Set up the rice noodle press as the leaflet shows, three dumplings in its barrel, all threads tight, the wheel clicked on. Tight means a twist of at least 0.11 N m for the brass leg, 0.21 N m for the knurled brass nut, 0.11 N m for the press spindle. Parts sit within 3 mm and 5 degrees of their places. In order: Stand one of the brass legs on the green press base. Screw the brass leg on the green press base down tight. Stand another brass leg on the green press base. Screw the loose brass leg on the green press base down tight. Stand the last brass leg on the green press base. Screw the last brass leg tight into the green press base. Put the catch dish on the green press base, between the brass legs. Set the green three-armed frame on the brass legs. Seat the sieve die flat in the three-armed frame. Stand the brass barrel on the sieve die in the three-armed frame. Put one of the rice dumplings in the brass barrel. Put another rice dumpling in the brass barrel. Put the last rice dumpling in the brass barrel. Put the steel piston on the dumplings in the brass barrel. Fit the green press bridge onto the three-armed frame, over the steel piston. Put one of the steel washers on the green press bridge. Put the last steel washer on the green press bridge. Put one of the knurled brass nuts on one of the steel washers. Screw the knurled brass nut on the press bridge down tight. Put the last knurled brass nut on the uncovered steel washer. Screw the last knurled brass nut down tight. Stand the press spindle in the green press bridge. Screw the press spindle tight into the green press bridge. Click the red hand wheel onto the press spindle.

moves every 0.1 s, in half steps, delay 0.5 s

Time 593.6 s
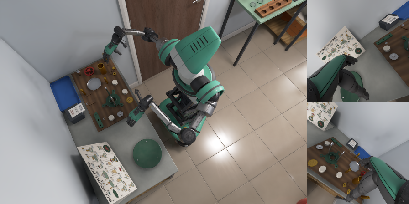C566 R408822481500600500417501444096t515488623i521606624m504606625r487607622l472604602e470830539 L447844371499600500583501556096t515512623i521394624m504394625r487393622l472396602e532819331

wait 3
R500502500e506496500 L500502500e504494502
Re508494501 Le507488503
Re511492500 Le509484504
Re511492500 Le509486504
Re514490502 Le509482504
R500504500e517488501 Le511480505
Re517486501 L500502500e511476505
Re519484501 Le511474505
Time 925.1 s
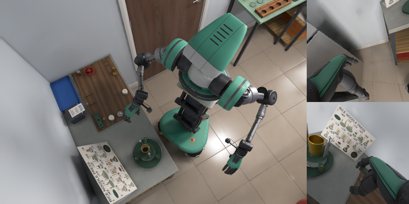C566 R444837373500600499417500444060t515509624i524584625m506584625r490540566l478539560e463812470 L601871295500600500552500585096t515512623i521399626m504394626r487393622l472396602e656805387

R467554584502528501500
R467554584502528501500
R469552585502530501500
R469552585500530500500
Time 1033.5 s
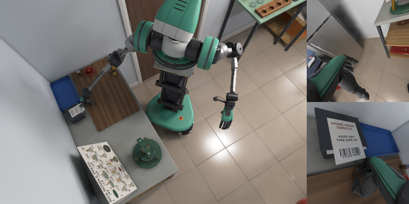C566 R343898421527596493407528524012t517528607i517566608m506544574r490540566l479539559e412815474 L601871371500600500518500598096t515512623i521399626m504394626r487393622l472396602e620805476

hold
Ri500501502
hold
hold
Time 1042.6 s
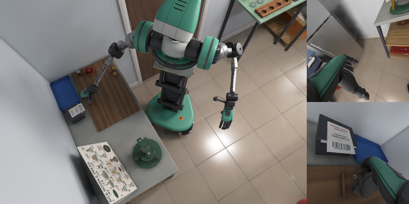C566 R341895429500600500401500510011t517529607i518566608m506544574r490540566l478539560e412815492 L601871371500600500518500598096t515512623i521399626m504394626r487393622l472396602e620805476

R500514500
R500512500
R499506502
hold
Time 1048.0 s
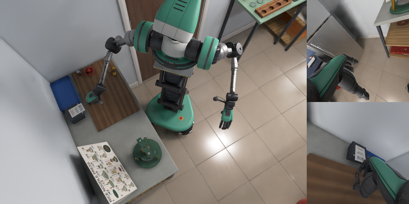C566 R367869407500600501404500473003t517533607i518559608m506544565r490542557l478541552e408808497 L601871371500600500518500598096t515512623i521399626m504394626r487393622l472396602e620805476

R573462433500470500500m500499503
R573460433500470500500t500502499
R575460434499470497500m500500502r500500501
R575458434499468497500l500500501
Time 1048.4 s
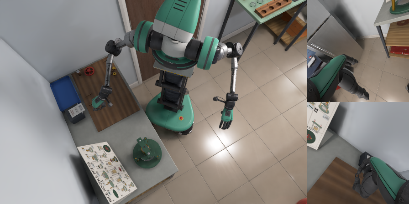C566 R383860393500600500413500451004t517533607i518559608m506545564r490542557l478542552e408810491 L601871371500600500518500598096t515512623i521399626m504394626r487393622l472396602e620805476

R575460434500470500500
R575460434500470500500
R573460433498470499500
R573460433498470499500
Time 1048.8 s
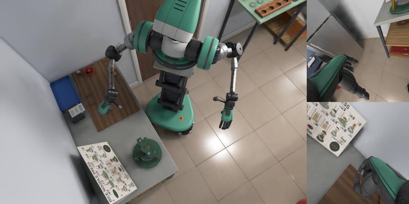C566 R400852378500600500426500433003t517533607i518559608m506544567r490541559l479541554e409812480 L601871371500600500518500598096t515512623i521399626m504394626r487393622l472396602e620805476

R574460436501470498500
R574460436501470498500
R575460434498470499500e520484430
R575460434498470499500
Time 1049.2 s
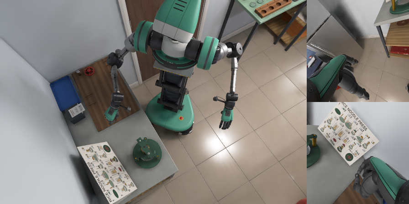C566 R416843364499600500443500418003t517533607i518559608m506544567r490542560l478541554e413814466 L601871371500600500518500598096t515512623i521399626m504394626r487393622l472396602e620805476

R573462433498470499500t501503498i501496498
R573470433498470499500t501504498m500500499r499500499l500500499
R572480437498470499500i501495497m500501498r499501498l500500498
R563492446498474499500t500505498m500500497l500501498
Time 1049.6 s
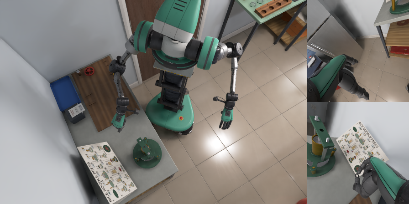C566 R433834350500600501464501407003t517533607i518559608m506544567r490542560l478541554e418812450 L601871371500600500518500598096t515512623i521399626m504394626r487393622l472396602e620805476

R551502454498478499500m500500497r500501498l500501498
R537510468498484499500t500505497m500501498r500501498
R523512481500490500500
R510508491t500504498m500501499
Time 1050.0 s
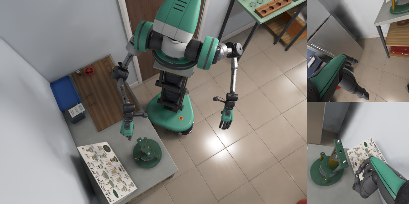C566 R449827336500600501487501401003t518533607i518558608m506544566r490542559l478541554e425807436 L601871371500600500518500598096t515512623i521399626m504394626r487393622l472396602e620805476

Rt500503498i501497498
Rt499502499m500499502r500499501l501499501
Rm500499503r500499502l501499502
Rm500499504r500499503
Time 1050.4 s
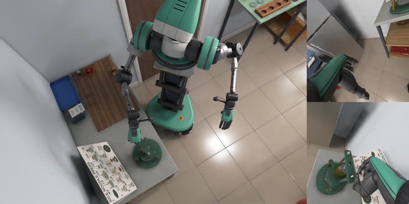C566 R458829328500600501500501400004t518533607i518558608m506545563r490543557l478542552e431805429 L601871371500600500518500598096t515512623i521399626m504394626r487393622l472396602e620805476

Rt500502499i500497499l501499502
hold
hold
R499504502
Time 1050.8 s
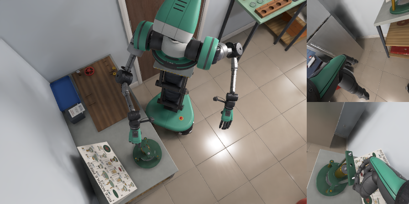C566 R458829328500600500500500400004t517533607i519559608m506544565r490542557l478541552e432805429 L601871371500600500518500598096t515512623i521399626m504394626r487393622l472396602e620805476

R498506504
R498508506
R498508506
hold
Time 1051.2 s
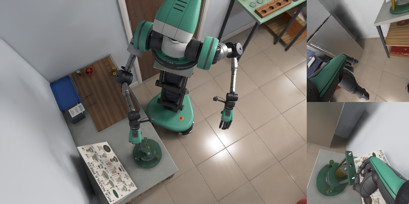C566 R458829328500600500500500400003t517533607i518559608m506544567r490542560l479540554e432805429 L601871371500600500518500598096t515512623i521399626m504394626r487393622l472396602e620805476

hold
hold
hold
hold
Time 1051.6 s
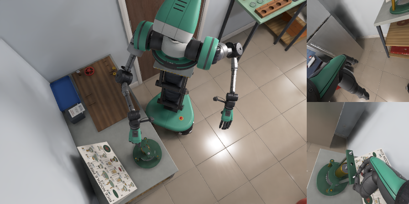C566 R458831329500600500500500400003t517533607i518558608m506544567r490542560l479540554e431806430 L601871371500600500518500598096t515512623i521399626m504394626r487393622l472396602e620805476

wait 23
R499502497
R499504497
R499504497
R498504499
R500502500
hold
R502500501
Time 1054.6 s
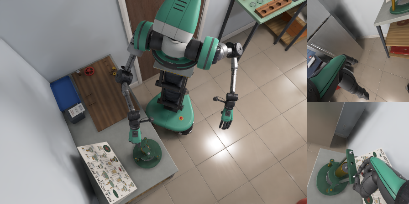C566 R458831328500600500500500400003t517533607i518558608m506544567r490542560l479540554e431806430 L601871371500600500518500598096t515512623i521399626m504394626r487393622l472396602e620805476

hold
R499502502
R497502501
R496500498
R497500497
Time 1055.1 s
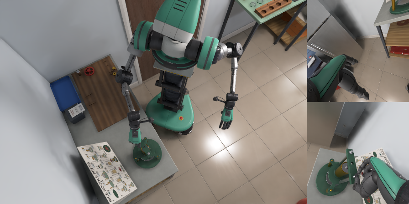C566 R458832328500600500500500400003t517533607i518558608m506544567r490542560l479540554e431807430 L601871371500600500518500598096t515512623i521399626m504394626r487393622l472396602e620805476

R501500498
R504502502t500503499m500500501
hold
R502502501t501503499
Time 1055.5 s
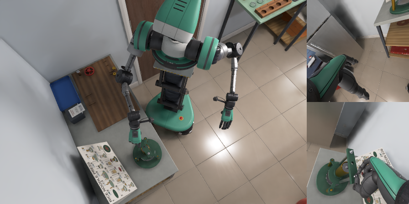C566 R458833328500600500500500400003t517533607i518558608m506544567r490542560l479540554e431807430 L601871371500600500518500598096t515512623i521399626m504394626r487393622l472396602e620805476

hold
hold
hold
R502502501t501503498i500497498
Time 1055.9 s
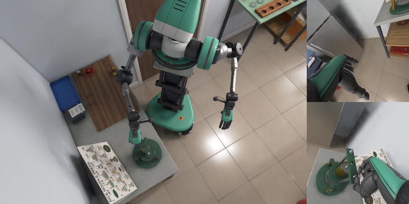C566 R457833328500600500500500400003t517533607i518558608m506544567r490542560l479540554e431807430 L601871371500600500518500598096t515512623i521399626m504394626r487393622l472396602e620805476

R502506501t501503499i501497499m500500499
Rt500501500i500499500m500500499
R500504500t500499500i500501500m500500501
Rt500498500m500500501
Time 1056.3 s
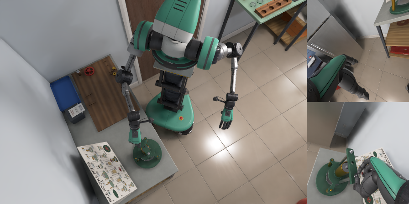C566 R457833328500600500500500400003t517533607i518558608m506544568r490542560l479540554e431807430 L601871371500600500518500598096t515512623i521399626m504394626r487393622l472396602e620805476

R500500500t500497500i500503500
Rt500496500i499505500m500500502r500500502l500500502
Rt500498500l500499504
Rm500500505
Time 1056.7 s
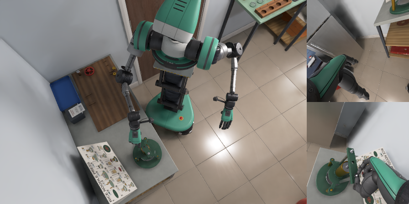C566 R458834328500600500500500400003t517533607i518558608m506544567r490542560l479540554e431807431 L601871371500600500518500598096t515512623i521399626m504394626r487393622l472396602e620805476

Rm500499503r500500502
Rt501500500m500500503r500500502l500500502
Rm500500502r500500502
Rr500500502
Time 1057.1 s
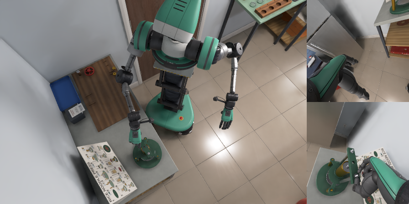C566 R458834328500600500500500400009t517530607i518563608m506544569r490542561l479540556e431807431 L601871371500600500518500598096t515512623i521399626m504394626r487393622l472396602e620805476

hold
Rr500499501
Rr500499501
hold
Rr500499501
hold
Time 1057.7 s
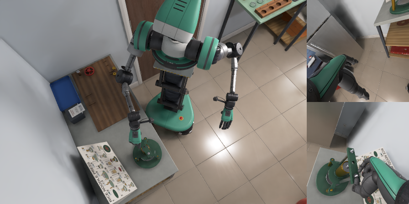C566 R458834328500600500500500400009t518530607i518564608m506543574r490541565l478539559e431807431 L601871371500600500518500598096t515512623i521399626m504394626r487393622l472396602e620805476

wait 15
R500488500
R500476500
R500470500
R500474500
R500484500
hold
hold
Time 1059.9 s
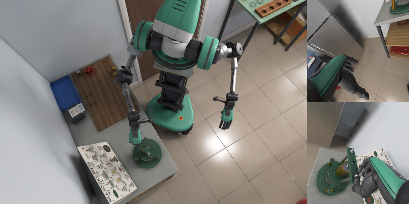C566 R458832328500600500500500400009t518530607i518564608m506543574r490540566l478539559e431806430 L601871371500600500518500598096t515512623i521399626m504394626r487393622l472396602e620805476

hold
hold
Ri500501500
Rt500496506i499506508m500500507
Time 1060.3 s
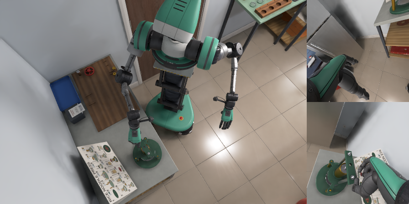C566 R458828328500600500500500400009t518530607i518564608m506543574r490540566l478539559e431805429 L601871371500600500518500598096t515512623i521399626m504394626r487393622l472396602e620805476

Rt500483515i500519516m499508527
Rt499470517i502532516m498533546
Rt499465511i505533508m500556543
Rt499474502i506521500m501551523
Rt498486499m501534505
Rm501515499
Ri501501500
R500498500t500501500i500496501m500498500
